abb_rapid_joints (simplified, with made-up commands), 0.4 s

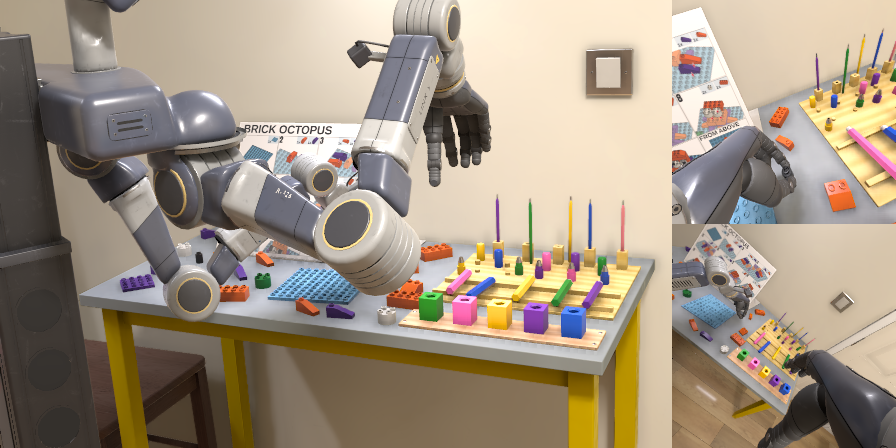R joints 77 87 -43 101 103 -100 -6, 402 -321 313, 0 0 -100, 82 57 0, 96, tips 15 -12 123, 21 106 124, 4 106 125, -13 107 122, -28 104 102. L joints -36 30 24 93 -22 -80 44, 574 69 47, 18 -31 -93, -87 -50 0, 4, tips 16 -33 124, 16 -59 125, 7 -45 63, -10 -43 56, -22 -42 51. Torso joints 495. Base. Camera -396 -1296 600, 51 82 -27, 83 -55 -7
T_ROB_R: MoveAbsJ [76.9,87.3,-43.2,100.6,102.8,-99.6,-6.4], v10, fine, tool0;
T_ROB_R: g_MoveTo 96.0;
T_ROB_R: Set_thumb [14.9,-12.1,123.1];
T_ROB_R: Set_index [21.1,105.7,124.2];
T_ROB_R: Set_middle [4.0,106.3,125.3];
T_ROB_R: Set_ring [-12.5,106.7,121.6];
T_ROB_R: Set_little [-28.1,104.4,102.2];
T_ROB_L: MoveAbsJ [-36.4,30.2,23.5,93.3,-22.3,-79.8,44.2], v10, fine, tool0;
T_ROB_L: g_MoveTo 3.7;
T_ROB_L: Set_thumb [15.6,-33.1,124.0];
T_ROB_L: Set_index [15.7,-58.6,125.4];
T_ROB_L: Set_middle [6.7,-44.9,62.7];
T_ROB_L: Set_ring [-9.9,-42.7,55.8];
T_ROB_L: Set_little [-21.9,-42.0,50.6];
Set_torso [494.5];
Set_base [0.0,0.0,0.0];

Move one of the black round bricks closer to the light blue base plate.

T_ROB_L: MoveAbsJ [-36.6,28.2,23.7,92.2,-21.9,-77.0,45.4], v50, fine, tool0;
T_ROB_L: g_MoveTo 0.0;
T_ROB_L: Set_thumb [16.4,-43.0,121.1];
T_ROB_L: Set_index [17.6,-48.9,121.8];
T_ROB_L: Set_middle [6.6,-44.4,62.9];
T_ROB_L: Set_ring [-10.0,-43.0,55.8];
T_ROB_L: Set_little [-21.5,-42.0,50.5];
Set_base [-0.1,0.0,0.0];
